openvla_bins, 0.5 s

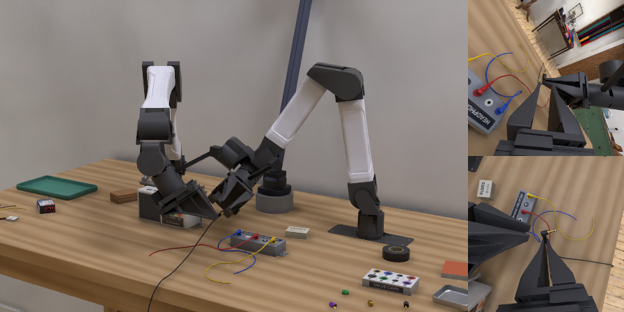R -45 129 1723, 55 83 3, -9 10 -99, 4. L -15 106 1748, -45 50 -74, -71 -70 -4, 21. Camera 1438, 0 -97 -24

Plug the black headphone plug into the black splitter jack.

128 128 128 128 128 128 0 123 138 114 130 125 130 71
